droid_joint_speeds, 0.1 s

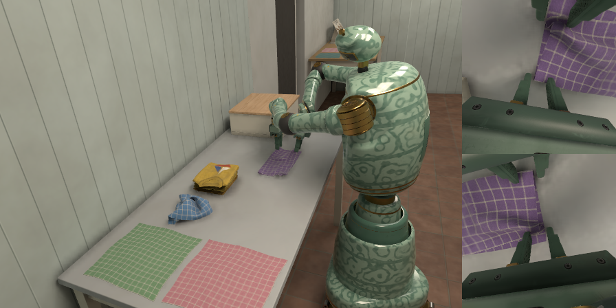R joints 105 37 -120 130 82 -80 123, 402 -138 805, 21 4 -98, 1 -100 -3, 29. L joints 81 -20 -81 48 99 -109 -80, 502 -140 805, 1 2 -100, 2 100 3, 29. Torso joints 249. Base. Camera -48 1391 1558, 43 -79 -43, -90 -44 -9

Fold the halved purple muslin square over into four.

[-0.05, -0.05, -0.01, -0.07, -0.04, 0.02, -0.01, 0.74, -0.02, 0.01, 0.00, -0.01, -0.02, 0.02, -0.02, 0.74, 0.000, 0.000, 0.000, 0.00]
